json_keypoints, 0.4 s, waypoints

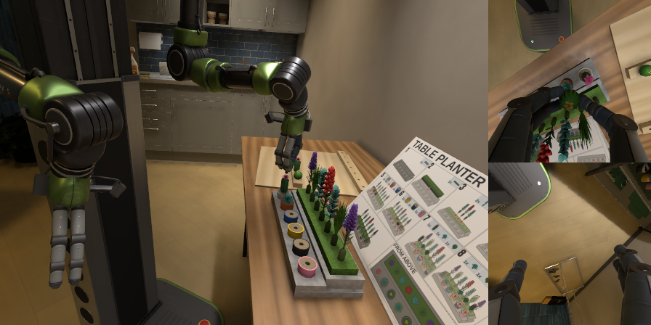R 137 -267 119, 7 -35 -93, 89 -40 22, 126, tips 0 -75 146, 12 74 147, -12 74 147. L 367 217 165, -2 -3 -100, 15 99 -3, 19, tips 0 20 144, 12 -16 146, -12 -16 146. Base. Camera 542 -451 453, -38 83 -40, 89 44 6
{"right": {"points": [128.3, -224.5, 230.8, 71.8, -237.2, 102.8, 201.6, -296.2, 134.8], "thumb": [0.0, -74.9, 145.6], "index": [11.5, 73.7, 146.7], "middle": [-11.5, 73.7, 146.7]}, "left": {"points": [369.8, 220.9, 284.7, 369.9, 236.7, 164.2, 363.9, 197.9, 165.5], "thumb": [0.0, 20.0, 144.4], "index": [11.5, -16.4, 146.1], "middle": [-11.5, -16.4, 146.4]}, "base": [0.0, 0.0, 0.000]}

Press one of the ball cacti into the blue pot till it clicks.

{"right": {"points": [128.3, -224.8, 230.9, 72.0, -236.8, 102.8, 201.4, -296.6, 134.8], "index": [11.5, 73.6, 146.8], "middle": [-11.5, 73.6, 146.8]}, "left": {"points": [414.7, 158.2, 230.7, 416.4, 166.1, 110.3, 406.4, 142.9, 111.3], "thumb": [0.0, -1.7, 135.5], "index": [11.5, 0.3, 139.3], "middle": [-11.5, 3.6, 137.4]}, "base": [-0.3, 0.3, 0.000]}
